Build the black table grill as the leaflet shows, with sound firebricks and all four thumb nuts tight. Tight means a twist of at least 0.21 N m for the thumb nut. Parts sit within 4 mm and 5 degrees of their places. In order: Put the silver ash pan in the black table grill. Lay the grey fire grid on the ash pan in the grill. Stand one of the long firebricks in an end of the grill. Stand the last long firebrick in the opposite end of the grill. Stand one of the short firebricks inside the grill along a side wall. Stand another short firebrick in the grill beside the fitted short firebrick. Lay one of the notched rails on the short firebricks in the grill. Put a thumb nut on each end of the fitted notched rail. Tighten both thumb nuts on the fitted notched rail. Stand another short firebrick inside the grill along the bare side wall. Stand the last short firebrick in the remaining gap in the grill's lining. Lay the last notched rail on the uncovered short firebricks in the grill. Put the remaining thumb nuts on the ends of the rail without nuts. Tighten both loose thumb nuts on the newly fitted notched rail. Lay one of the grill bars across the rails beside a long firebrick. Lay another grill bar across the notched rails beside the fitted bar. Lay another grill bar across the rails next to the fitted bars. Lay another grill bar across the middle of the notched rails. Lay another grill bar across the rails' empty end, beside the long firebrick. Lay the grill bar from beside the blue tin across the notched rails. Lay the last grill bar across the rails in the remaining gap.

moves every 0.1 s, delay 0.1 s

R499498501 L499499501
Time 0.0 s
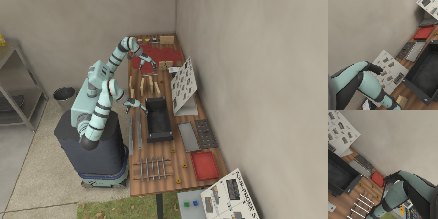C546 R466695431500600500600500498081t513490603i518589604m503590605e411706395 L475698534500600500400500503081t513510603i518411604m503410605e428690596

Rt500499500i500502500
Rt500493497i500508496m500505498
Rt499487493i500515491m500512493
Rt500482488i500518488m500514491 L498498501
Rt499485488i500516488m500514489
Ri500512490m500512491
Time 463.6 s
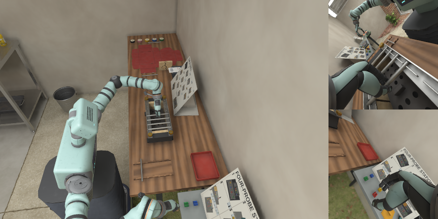C546 R508745328500600500591500541033t513517605i520562605m505562606e427710275 L491761489503600501484500599008t512473605i517453607m503451606e418722530

Lt500506500i500486499m500494500
Lt501505500i500485499
Lt501501500i500495498
hold
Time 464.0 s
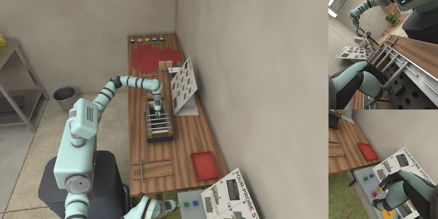C546 R508745328500600500591500541033t513517605i520562605m505562606e427710275 L491761489503600501484500599020t512478605i517444607m503446606e418722530

Li501504500
Li501502500
L499493500
L499483500
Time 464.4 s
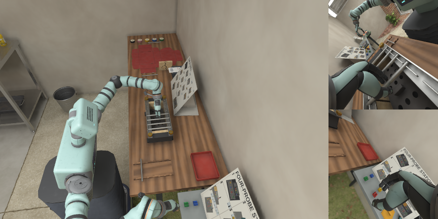C546 R508745328500600500591500541033t513517605i520562605m505562606e427710275 L491761489503600501484500599020t513477605i518444606m503444606e418722530

L499482500
L499490499
hold
hold
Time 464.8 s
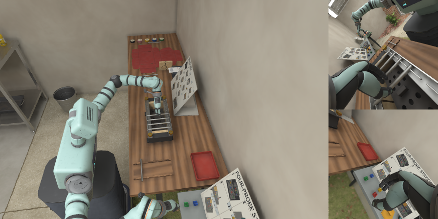C546 R508745328500600500591500541033t513517605i520562605m505562606e427710275 L491755489504600501484500599020t513477605i518444606m503444606e418720529

hold
L496492490499497500500
L493486478499492500500
L489487465500487500500
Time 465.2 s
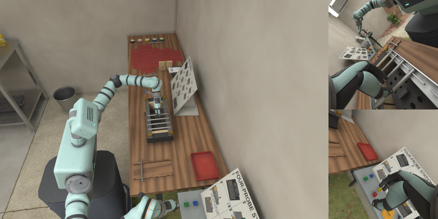C546 R508745328500600500591500541033t513517605i520562605m505562606e427710275 L490754486503600500480500598020t513477605i518444606m503444606e418720530

L486491455500483500500
L486495451500479500500
L486498450499477501500
L486500449498477500500
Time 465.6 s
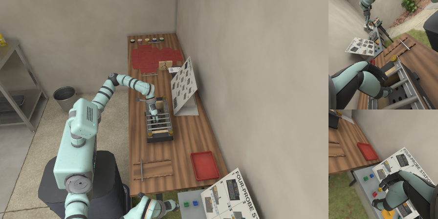C546 R508745328500600500591500541033t513517605i520562605m505562606e427710275 L485751467502600503454499589020t513476605i518444606m503444606e416716529

L486502449499477500500e518489490
L486504450499476500500
L485506450499476500500
L485508450499477500500
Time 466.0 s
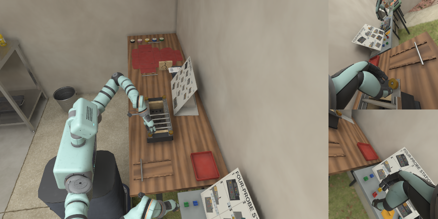C546 R508745328500600500591500541033t513517605i520562605m505562606e427709275 L479753444501600502425499567020t513476605i518444606m503444606e424712525

L487510451499477500500
L487513452498476500500
L486516453499476499500
L486520455499476499500
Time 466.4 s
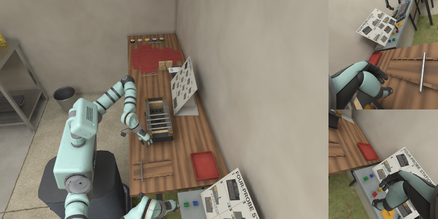C546 R508745328500600500591500541033t513517605i520562605m505562606e427710275 L474759423500600502407499536020t513476605i518444606m503444606e443705508

L487524458499476500500
L489530464499477500500
L491535471499479499500
L493535481498483500500
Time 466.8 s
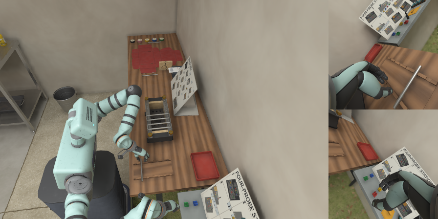C546 R508745327500600500591500541033t513517605i520562605m505562606e427710275 L469771405500600501400500502020t513476605i518444606m503444606e457699477

L496529491498488500500
L497516498499493499500
hold
hold
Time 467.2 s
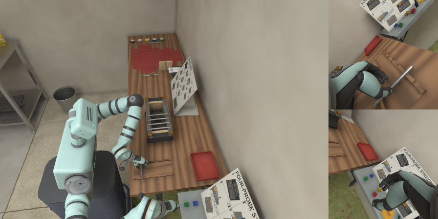C546 R508745328500600500591500541033t513517605i520562605m505562606e427710275 L468782401500600500401500486020t513476605i518444606m503444606e461702461

hold
hold
hold
L499505500500501500500
L498510499
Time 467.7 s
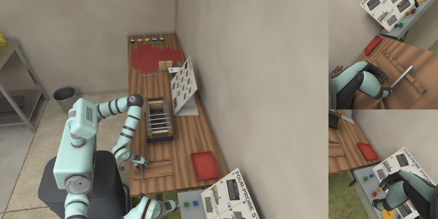C546 R508745327500600500591500541033t513517605i520562605m505562606e427710275 L468782401500600500401500486020t513476605i518444606m503444606e461702461

L498512499500501500500
L498511500
L498506501
hold
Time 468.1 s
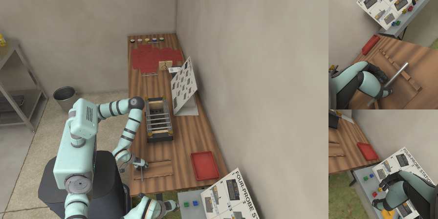C546 R508745327500600500591500541033t513517605i520562605m505562606e427710275 L468787400500600500401500488020t513476605i518444606m503444606e462706459

L499499501
Lt500497500i500505500m500504500
Lt500494500i500507500m500506500
Li500507500
